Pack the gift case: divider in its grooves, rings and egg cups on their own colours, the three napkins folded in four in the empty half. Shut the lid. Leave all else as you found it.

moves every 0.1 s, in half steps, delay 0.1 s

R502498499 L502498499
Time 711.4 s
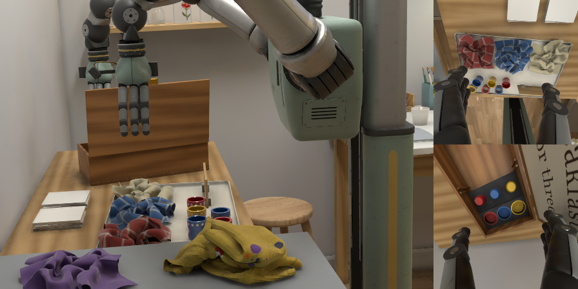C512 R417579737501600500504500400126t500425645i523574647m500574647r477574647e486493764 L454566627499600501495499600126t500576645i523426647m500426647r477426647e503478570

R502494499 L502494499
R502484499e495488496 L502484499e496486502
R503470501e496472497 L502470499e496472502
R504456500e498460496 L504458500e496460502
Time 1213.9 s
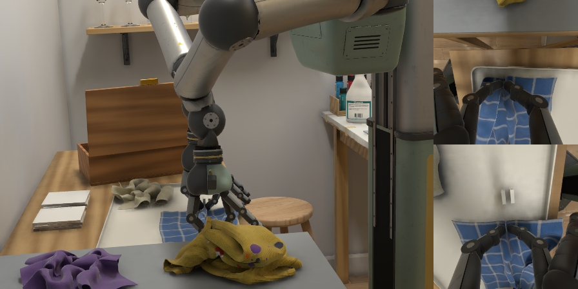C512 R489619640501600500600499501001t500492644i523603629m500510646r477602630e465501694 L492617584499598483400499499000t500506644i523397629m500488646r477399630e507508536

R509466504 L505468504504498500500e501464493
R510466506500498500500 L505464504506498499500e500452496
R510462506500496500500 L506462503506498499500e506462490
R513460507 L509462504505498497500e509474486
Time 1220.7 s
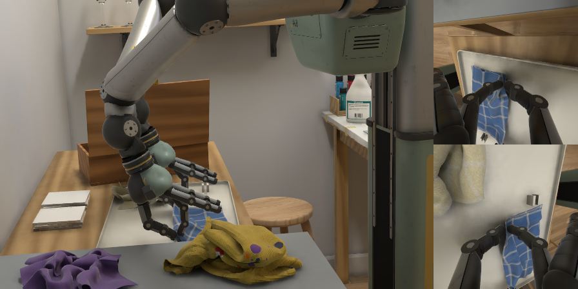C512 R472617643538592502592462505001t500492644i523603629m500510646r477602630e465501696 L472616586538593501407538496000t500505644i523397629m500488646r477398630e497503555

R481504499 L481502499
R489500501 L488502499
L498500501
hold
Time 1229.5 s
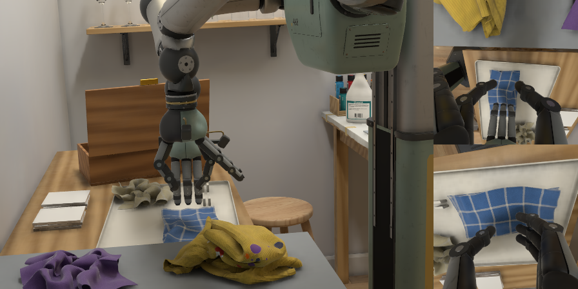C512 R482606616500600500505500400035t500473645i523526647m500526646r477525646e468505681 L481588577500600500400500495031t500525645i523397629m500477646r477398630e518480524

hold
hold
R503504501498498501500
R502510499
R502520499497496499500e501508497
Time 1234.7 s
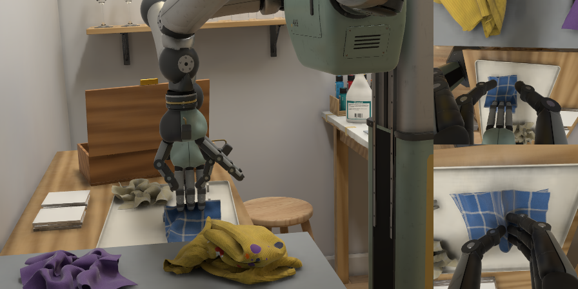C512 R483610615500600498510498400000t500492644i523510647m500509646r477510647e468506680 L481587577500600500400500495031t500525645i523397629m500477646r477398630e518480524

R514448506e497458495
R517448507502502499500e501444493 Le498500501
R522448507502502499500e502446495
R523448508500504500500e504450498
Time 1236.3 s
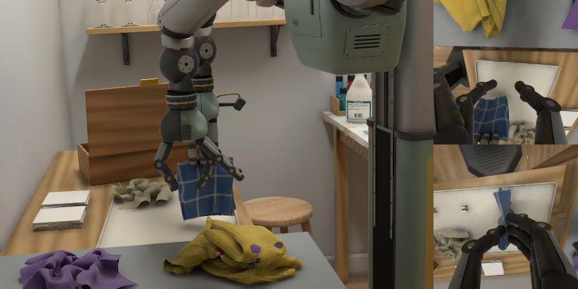C512 R491586617500600500505500400000t500492644i523510647m500509646r477510647e468485680 L481588577500600500400500495031t500525645i523397629m500477646r477398630e518480524

hold
hold
hold
hold
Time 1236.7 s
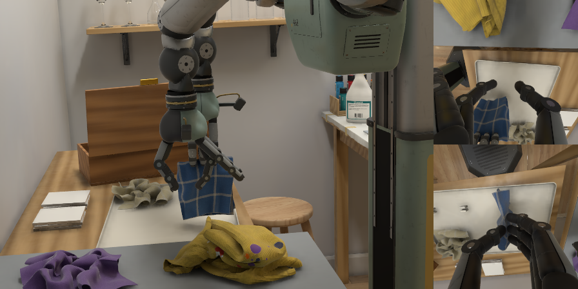C512 R491586617500600500505500400000t500492644i523510647m500509646r477510647e468485680 L481588577500600500400500495031t500525645i523397629m500477646r477398630e518480524

hold
hold
hold
hold
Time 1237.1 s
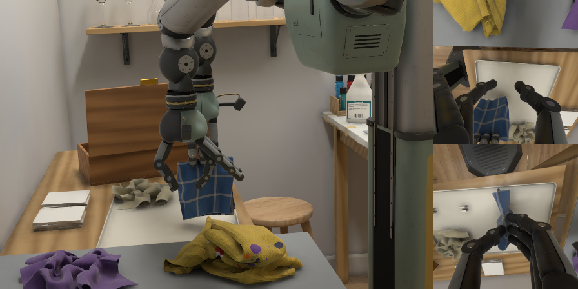C512 R491586617500600500505500400000t500492644i523510647m500509646r477510647e468485680 L481588577500600500400500495031t500525645i523397629m500477646r477398630e518480524

hold
hold
hold
hold
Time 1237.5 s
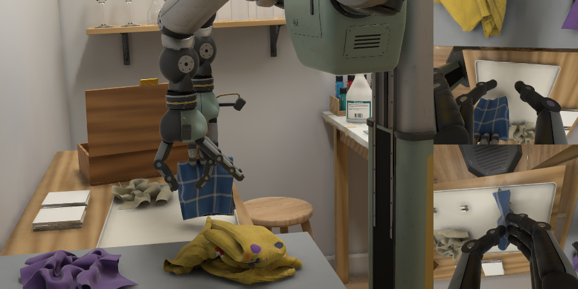C512 R491586617500600500505500400000t500492644i523510647m500509646r477510647e468485680 L481588577500600500400500495031t500525645i523397629m500477646r477398630e518480524

hold
hold
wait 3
R501500502
Re499498498 Le496496505
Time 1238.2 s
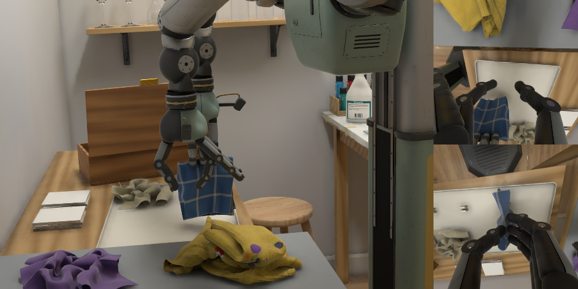C512 R491586617500600500505500400000t500492644i523510647m500509646r477510647e468485680 L481588577500600500400500495031t500525645i523397629m500477646r477398630e518480524

Re499496498 L501500502e494492506
R502500504e498494496 Le491492505
Re498494496 Le491492505
Re499492494 Le489490506
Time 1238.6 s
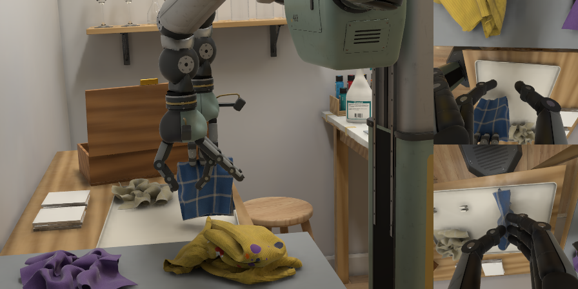C512 R491586617500600500505500400000t500492644i523510647m500509646r477510647e468484680 L481588577500600500400500495031t500525645i523397629m500477646r477398630e518479525

Re499490494 Le489490506
Re499488494 L502498504e489486506
Re499490494 Le488486507
R501500502e501488493 Le489486508
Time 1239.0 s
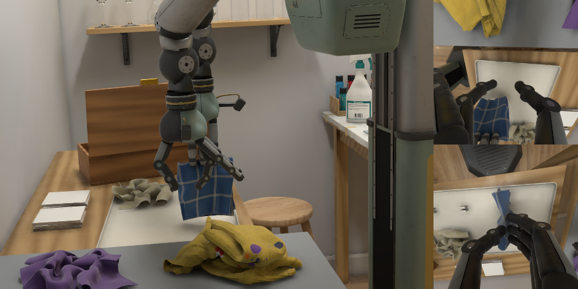C512 R491587617500600500505500400000t500492644i523510647m500509646r477510647e468481679 L481588577500600500400500495031t500525645i523397629m500477646r477398630e516476525

Re501486493 Le490486507
Re500490496 Le491488505
Re502488495 Le491486505
Re502486495 Le490484507
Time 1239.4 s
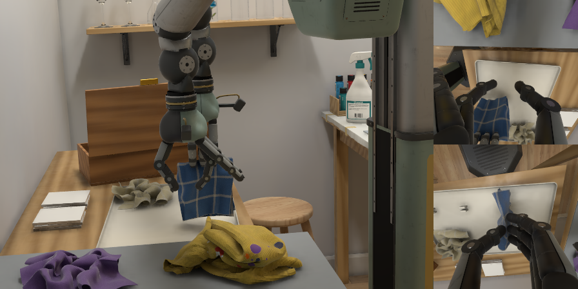C512 R491587617500600500505500400000t500492644i523510647m500509646r477510647e468478677 L481588577500600500400500495031t500525645i523397629m500477646r477398630e514473527

Re502488495 L503498501e490488507
R501498502e503490496 Le493488508
R501496502e503490496 Le495490507
Re502494499 L502496504
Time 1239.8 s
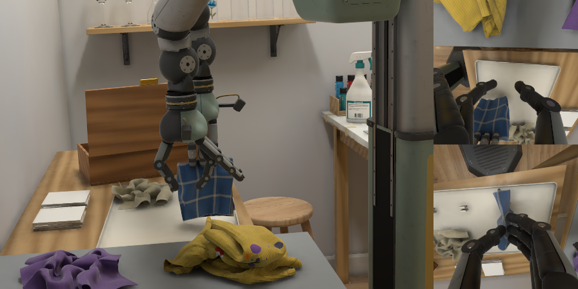C512 R491587617500600500505500400000t500492644i523510647m500509646r477510647e469475676 L481588577500600500400500495031t500525645i523397629m500477647r477398630e512469528

hold
Re502494499 Le495496503
hold
hold
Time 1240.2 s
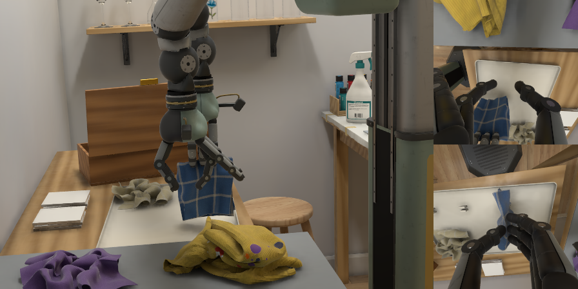C512 R491586617500600500505500400000t500492644i523510647m500509646r477510647e469474675 L481587577500600500400500495031t500525645i523397629m500477647r477398630e512468529

hold
hold
hold
hold
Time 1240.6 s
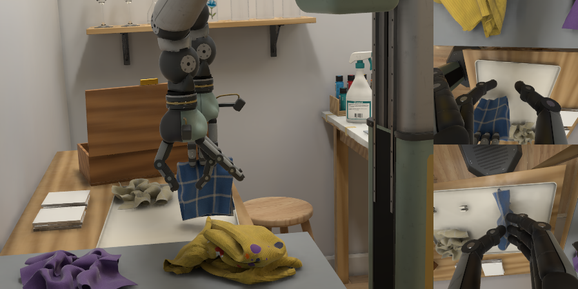C512 R491587617500600500505500400000t500492644i523510647m500509646r477510647e469474675 L481588577500600500400500495031t500525645i523397629m500477646r477398630e512468529

hold
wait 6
R504498512500496500500
R508498523500490500500
R512498539500480500500
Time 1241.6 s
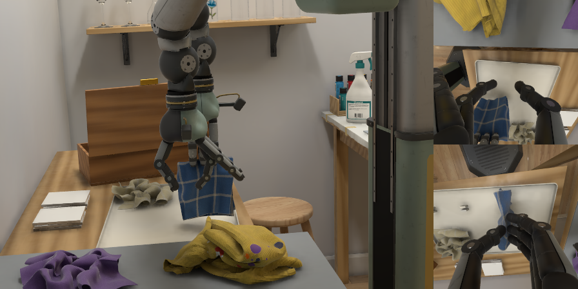C512 R491586619500600500508500400000t500492644i523510647m500509646r477510647e469474676 L481588577500600500400500495031t500525645i523397629m500477646r477398630e512468529

R516498551500470500500
R520498559500466500500
R521500564500464500500
R521500564500462500500
